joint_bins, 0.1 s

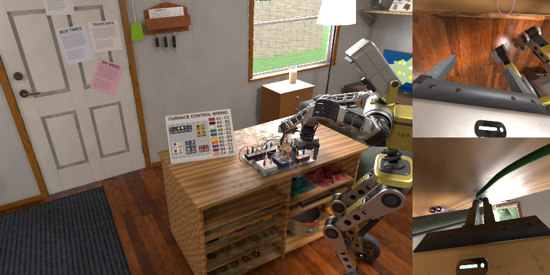R joints 74 18 -123 43 54 -79 -52, 574 -392 16, 14 -81 -57, 99 16 0, 11. L joints -49 138 39 130 -78 57 -155, 330 190 169, 0 0 -100, -72 -70 0, 110. Torso joints 359. Base. Camera 78 1572 990, 46 -77 -45, -87 -49 -5

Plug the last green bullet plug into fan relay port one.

132 131 130 134 129 125 128 0 128 128 128 128 128 128 128 255 128 128 128 128
